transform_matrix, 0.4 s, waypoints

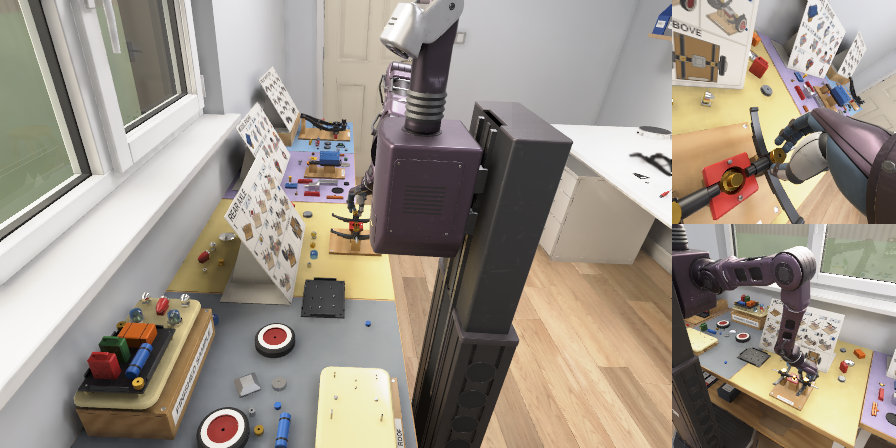R 145 -506 92, 0 -1 -100, 57 -82 1, 21, tips 9 22 105, 21 56 105, 6 54 104, -8 36 49, -19 35 44. Base. Camera 166 685 734, 3 -86 -50, -100 -6 3
matrix: 0.819 0.573 0.000 0.145 0.573 -0.819 -0.007 -0.506 -0.004 0.005 -1.000 0.092; gripper: 0.021; thumb: 0.009 0.022 0.105; index: 0.021 0.056 0.105; middle: 0.006 0.054 0.104; ring: -0.008 0.036 0.049; little: -0.019 0.035 0.044
base: 0.000 0.000 0.000

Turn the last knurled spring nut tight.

matrix: 0.390 0.921 0.006 0.146 0.921 -0.390 -0.011 -0.507 -0.007 0.010 -1.000 0.092; gripper: 0.023; thumb: 0.009 0.021 0.105; index: 0.021 0.057 0.105; middle: 0.005 0.055 0.104; little: -0.018 0.035 0.044
